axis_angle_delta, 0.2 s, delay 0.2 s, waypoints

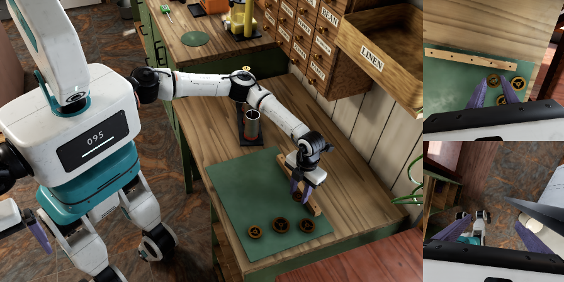R 300 -310 396, -1 0 -100, -22 -97 0, 128. L 524 465 70, 0 1 -100, 99 -11 0, 39. Base. Camera 852 -265 1128, -49 48 -72, 71 70 -2

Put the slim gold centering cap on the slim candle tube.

right rotation: -0.32 -0.52 0.79 0.7
left position: 0.0 0.0 2.1; rotation: -0.33 0.90 0.28 0.1; gripper: 3.4
base: -0.1 0.0 0.0
